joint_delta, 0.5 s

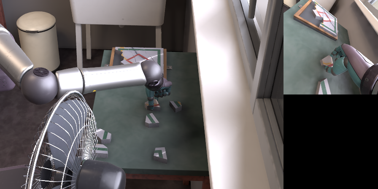R joints 63 95 80 77 -61 54 -56, 601 -116 23, 1 1 -100, 53 85 1, 22, tips 15 21 124, 15 73 125, 7 44 67, -10 41 60, -21 41 54. Torso joints 691. Base. Camera 235 -1382 1052, 20 77 -60, 97 -24 1

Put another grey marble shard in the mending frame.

R500481524508507530507485t501517496i502484496m500501495r499502497l500501497 T503 B500500500
